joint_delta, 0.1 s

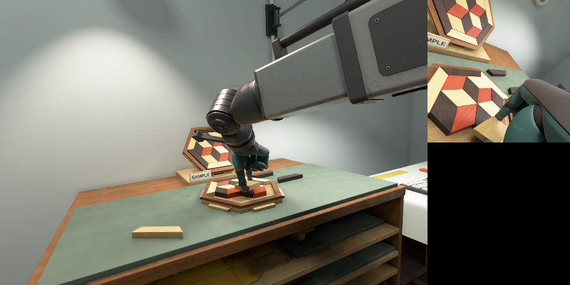R joints -9 78 96 -46 -69 86, 682 -30 897, 7 -12 -99, 44 -89 14, 12, tips 15 22 122, 15 66 123, 7 33 70, -8 29 64, -17 31 56. Torso joints 700. Base. Camera 269 353 1077, 82 -56 -13, -57 -82 -6

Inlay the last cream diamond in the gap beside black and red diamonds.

R477503524502434557488t501513496i502489497m500500500r500500499l500500501 B500500500
